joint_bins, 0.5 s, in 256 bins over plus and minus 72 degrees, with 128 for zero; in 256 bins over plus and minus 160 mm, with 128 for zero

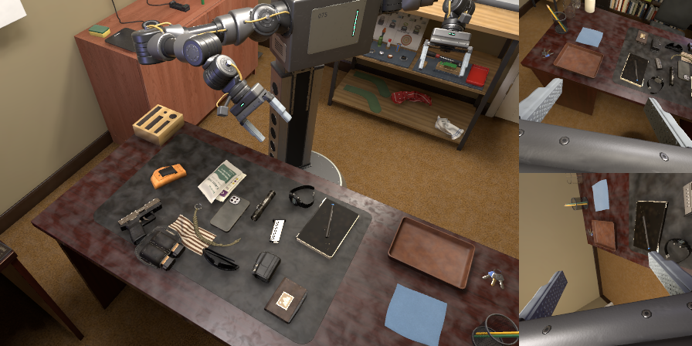R joints 42 91 -22 125 -52 11 0, 479 -403 1147, 63 49 -61, -40 -46 -79, 110. L joints 111 57 -80 140 -61 -8 -46, 478 175 1187, 57 -55 -62, -71 -70 -3, 110. Torso joints 748. Base. Camera 1240 -779 1890, -61 27 -74, 40 92 1

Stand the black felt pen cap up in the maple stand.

158 92 74 104 123 119 132 255 128 128 128 128 128 128 128 255 128 128 128 128
